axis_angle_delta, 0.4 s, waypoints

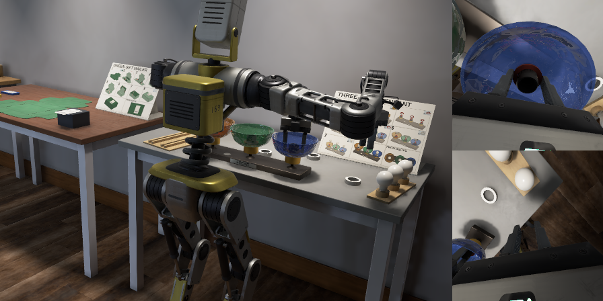R 250 -470 198, 0 0 -100, -60 -80 0, 28. L 333 -182 101, 0 0 -100, 32 -95 0, 56. Base. Camera -1179 -831 599, 81 51 -30, 54 -84 5

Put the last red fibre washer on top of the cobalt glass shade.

left position: 0.0 0.0 -0.2; gripper: 6.7
